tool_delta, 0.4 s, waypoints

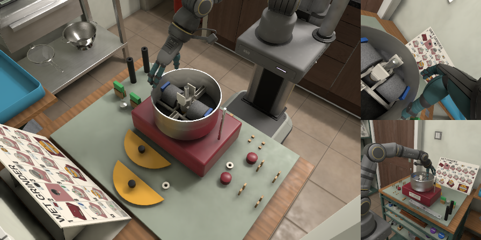R -42 593 592, -14 99 6, -66 -5 -75, 81, tips 12 -10 103, 20 90 104, 5 85 106. Base. Camera 828, 0 81 59, 100 0 0

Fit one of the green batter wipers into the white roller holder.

R494502489500500499495t500510501i500491501m501499499 B500500500
